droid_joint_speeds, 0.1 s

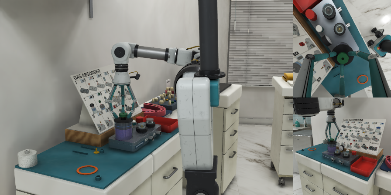R joints 80 94 -70 98 -88 97 82, 395 -534 163, 0 0 -100, -21 98 0, 46, tips 0 -29 200, 26 14 199, -26 15 200. Torso joints 329. Base. Camera -52 1100 665, 19 -95 -24, -98 -20 -1

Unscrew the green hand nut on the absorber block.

[-0.10, 0.00, 0.10, -0.02, 0.00, 0.00, 2.00, 0.74, 0.000, 0.000, 0.000, 0.000, 0.000, 0.000, 0.000, 0.000, 0.000, 0.000, 0.000, 0.000, 0.00]
